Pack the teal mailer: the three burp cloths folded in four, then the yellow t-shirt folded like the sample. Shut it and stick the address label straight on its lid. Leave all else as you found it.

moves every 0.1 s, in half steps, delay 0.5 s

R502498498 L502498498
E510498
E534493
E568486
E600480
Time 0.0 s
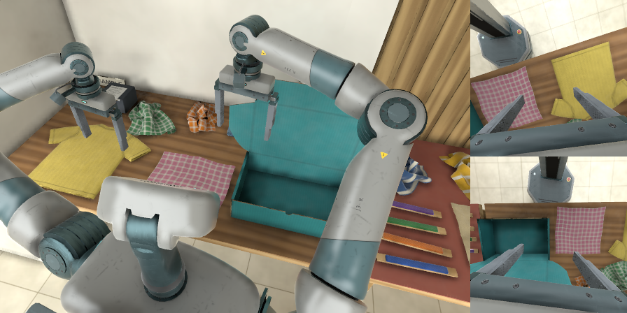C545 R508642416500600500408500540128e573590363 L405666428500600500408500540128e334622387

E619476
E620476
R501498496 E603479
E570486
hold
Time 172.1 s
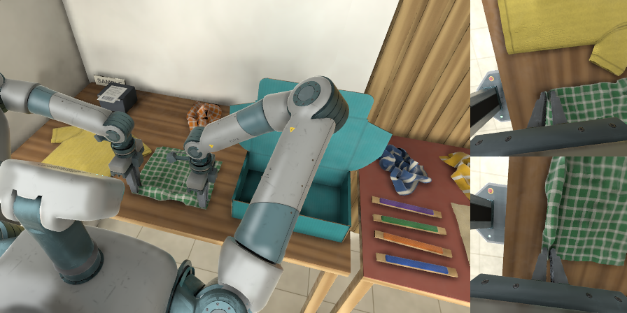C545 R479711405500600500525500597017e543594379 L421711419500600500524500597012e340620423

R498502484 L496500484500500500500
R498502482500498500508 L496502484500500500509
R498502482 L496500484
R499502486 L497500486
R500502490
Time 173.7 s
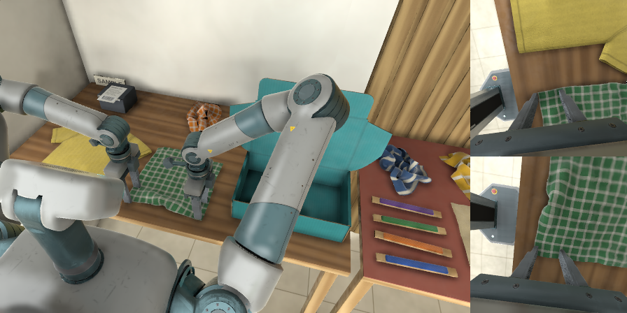C545 R478709399500600500524500597054e543592378 L420709413500600500524500597055e338619422

R514488565 L520488563e521498509
L511494534
hold
hold
hold
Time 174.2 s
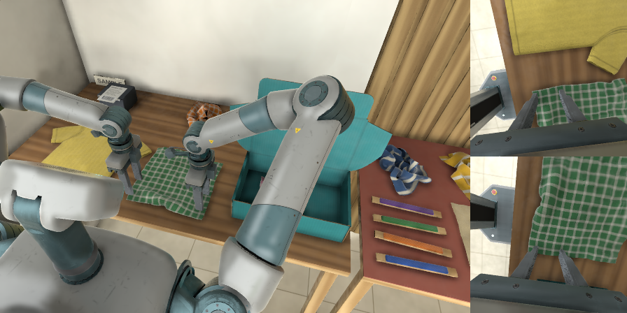C545 R479705407500600499524501597054e545593377 L422705422500600499524501597055e340618422

R502500500
hold
hold
R502500500
hold
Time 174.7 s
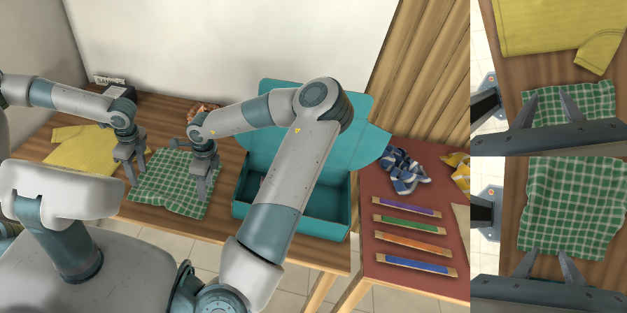C545 R480704412500600499524501597054e545594378 L423704426500600500524500597055e341618423

hold
R504500524500502500500 L512498526500502500500
R507500546502504500500 L523500552500504500500
R508502558502506500500 L529502567500506498500
R507506552502506500500 L525506560500506500500
R505516538 L517516543502506500500
R504524524502504500500 L511524526e517512510
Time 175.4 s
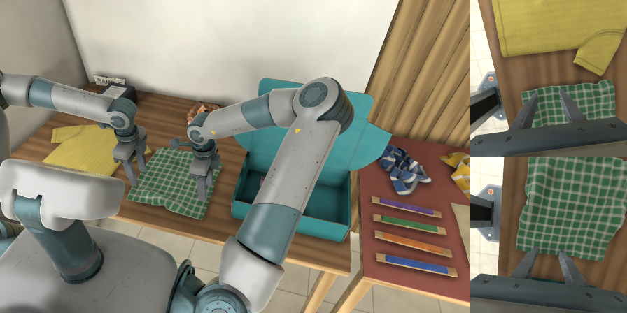C545 R481705412500600499524501597054e545594378 L423704426500600500524500597055e341618423

R503522512 L506522515
L503512505502502500500
R500504500
L501500498
hold
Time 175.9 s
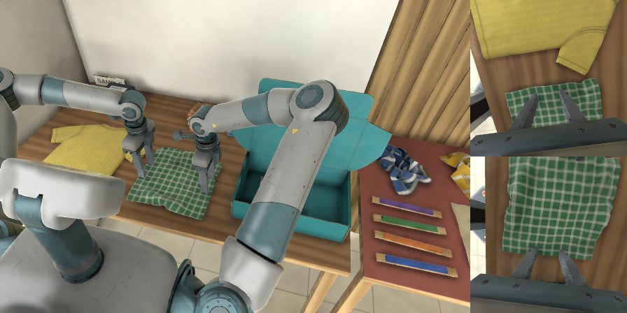C545 R482706423500600500527500596054e544599382 L428706438500600499528501596055e346621426

R500498498
hold
hold
R500496498
hold
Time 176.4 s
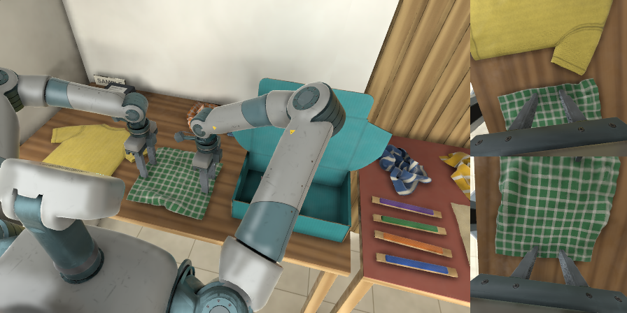C545 R482709424500600500528499596054e544600383 L428709439500600500529500596055e347621426

R500496498
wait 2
R500504498 L500504498
R500518498 L500516498
R500526498 L501522498
R501524498 L501520498
R501516498 L501514498
L500512498500500500497
R501512498 L500510498500500500496
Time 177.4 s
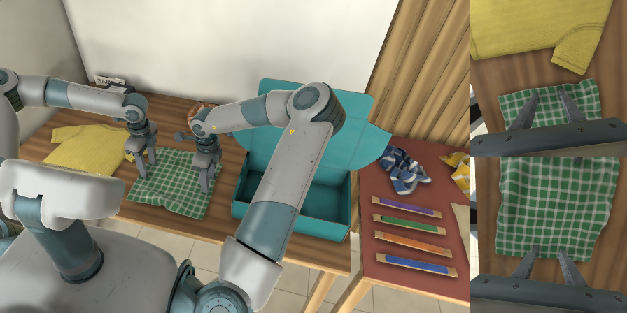C545 R482709424500600501528499596054e544600383 L428709439500600500529500596055e347622426

R501510498500500500500 L500508498500500500509
L500508500
R501508498
R501508498500500500492 L500506500500500498493
hold
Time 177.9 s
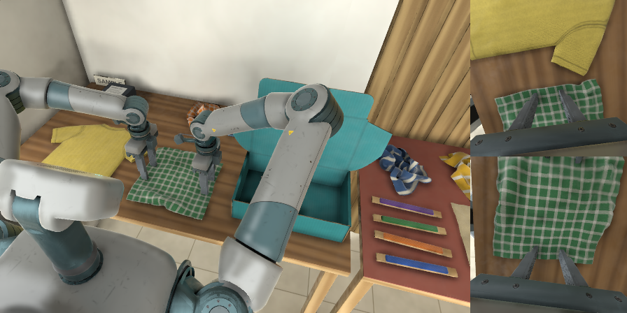C545 R482711424500600500528500596054e544601384 L428711439500600500529500596051e347623427

R503508497
L498504499
R503506497
hold
L500506498
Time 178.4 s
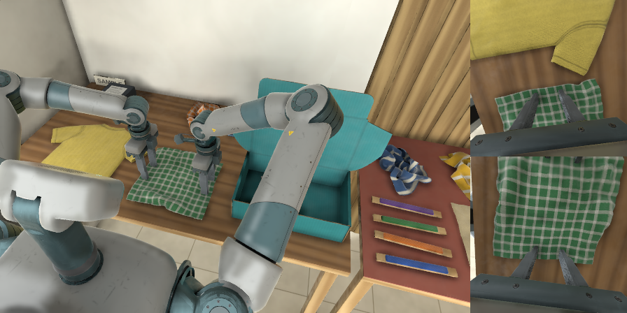C545 R482711424500600500528500596047e544601384 L428711439500600500529500596047e347623427

R503508497
hold
hold
hold
hold
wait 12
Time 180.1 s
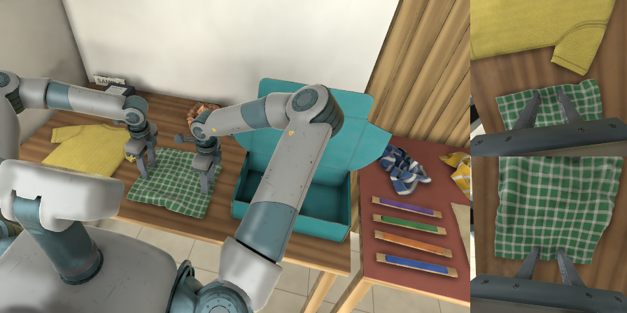C545 R482711424500600500528500596046e544601384 L428711439501600500529500596047e347623427

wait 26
R503510497500500500492 L498504499500500502492
hold
R503508497 L498506500
hold
hold
hold
hold
hold
hold
hold
hold
R503510497
hold
R503508497
hold
hold
hold
hold
hold
hold
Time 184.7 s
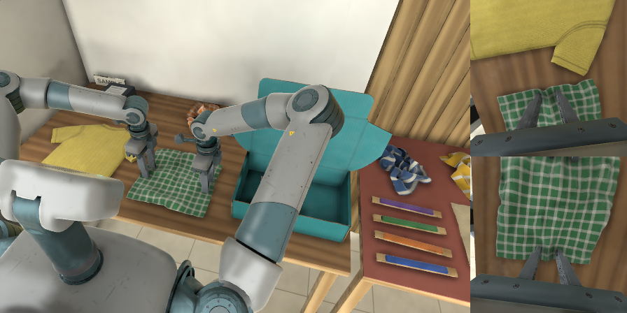C545 R482711424500600500528500596039e544602384 L428711439500600500529500596039e347623427

hold
hold
hold
hold
R503510497
hold
R503508497
hold
hold
hold
hold
hold
hold
hold
hold
hold
hold
R503510497
hold
R503508497
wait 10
R503510497500500500492 L498506499500500500492
hold
R503508497
hold
R503508497500500498493 L498506499500500500493
R505508497
R505508497500500500497 L498506500500500500497
R503508497500500500500
R503508497500500500495 L498506500500500500495
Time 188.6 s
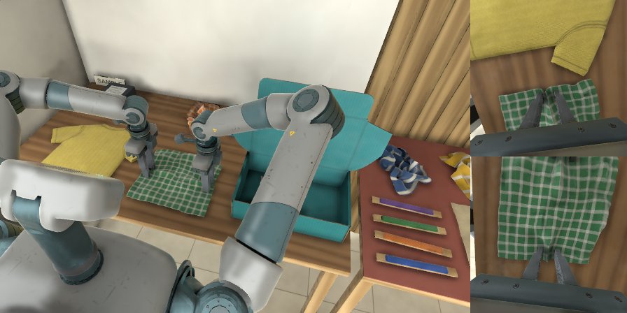C545 R482711424500600500528500596031e544602384 L428711439500600500529500596031e347623427

hold
R503510497500500500497 L498506499500498500497
hold
R503508497500500500495 L498506499500500500495
hold
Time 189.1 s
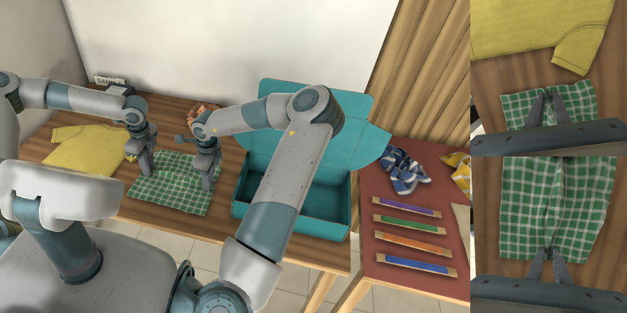C545 R482711424500600500528500596016e544602384 L428711440500600500529500596016e347623427

R503508497500500500497 L498506500500500500497
hold
R503510497 L498508500
R505508497
L496506501
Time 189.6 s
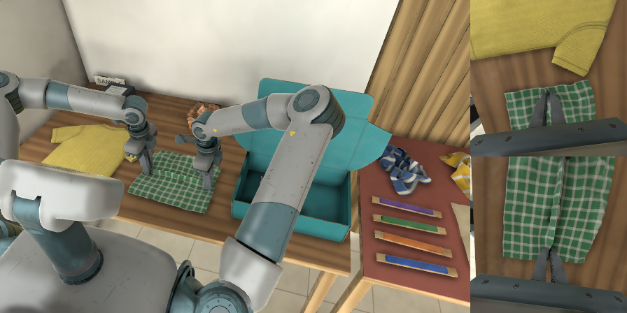C545 R482711424500600500528500596009e544602383 L428711439501600500528500596009e346623426

hold
R503510497500500498495
hold
R503508497
hold
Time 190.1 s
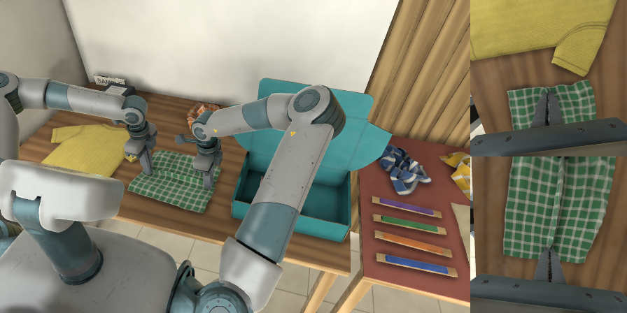C545 R483711424500600501528500596003e545602383 L428711440501600500528500596003e346624426

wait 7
R503510497
hold
R503508497
hold
L498508499
hold
L498506499
hold
hold
hold
hold
